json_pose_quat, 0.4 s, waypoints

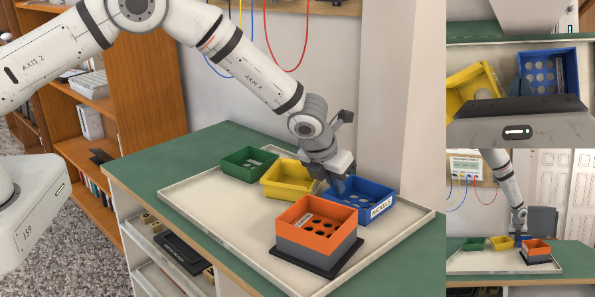R 774 172 36, 33 30 -90, 67 -74 0, 3. Camera 596 -684 537, -7 91 -41, 100 4 -9
{"arm": {"position": [0.774, 0.172, 0.036], "rotation": [0.080, -0.908, -0.352, -0.213], "gripper": 0.003}}

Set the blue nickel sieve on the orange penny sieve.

{"arm": {"position": [0.778, 0.164, 0.126], "rotation": [0.040, -0.964, -0.147, -0.217], "gripper": 0.000}}
